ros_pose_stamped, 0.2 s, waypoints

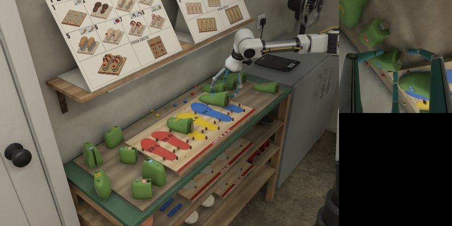R 687 -337 37, 34 2 -94, -51 84 -17, 82, tips 0 -47 199, 41 24 199, -41 23 199. Base. Camera -86 848 785, 59 -61 -53, -74 -67 -5
pose: {position: {x: 0.6869, y: -0.3372, z: 0.0371}, orientation: {x: -0.279, y: 0.944, z: -0.041, w: 0.169}}
gripper: {position: 0.0816}
thumb: {thumb_x: 0.0000, thumb_y: -0.0474, thumb_z: 0.1995}
index: {index_x: 0.0411, index_y: 0.0237, index_z: 0.1994}
middle: {middle_x: -0.0406, middle_y: 0.0233, middle_z: 0.1991}
base: {forward: 0.0000, left: 0.0000, turn_left: 0.000}

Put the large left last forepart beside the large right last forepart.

pose: {position: {x: 0.6886, y: -0.3370, z: 0.0336}, orientation: {x: -0.279, y: 0.944, z: -0.040, w: 0.169}}
gripper: {position: 0.0819}
thumb: {thumb_x: 0.0000, thumb_y: -0.0476, thumb_z: 0.1995}
index: {index_x: 0.0410, index_y: 0.0242, index_z: 0.1993}
middle: {middle_x: -0.0409, middle_y: 0.0234, middle_z: 0.1991}
base: {forward: 0.0000, left: 0.0001, turn_left: 0.000}
